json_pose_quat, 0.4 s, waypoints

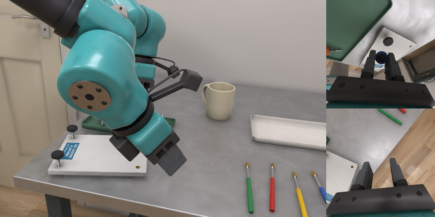R 768 -196 121, 44 36 -82, 63 -77 0, 40. L 666 36 99, -7 -29 -96, 47 -86 22, 24. Camera 806 -615 396, -10 91 -41, 99 12 3
{"right": {"position": [0.768, -0.196, 0.121], "rotation": [0.102, -0.898, -0.320, -0.284], "gripper": 0.040}, "left": {"position": [0.666, 0.036, 0.099], "rotation": [0.133, 0.961, 0.233, -0.069], "gripper": 0.024}}

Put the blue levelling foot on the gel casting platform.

{"left": {"position": [0.676, -0.028, 0.109], "rotation": [0.114, 0.988, 0.073, 0.075], "gripper": 0.018}}
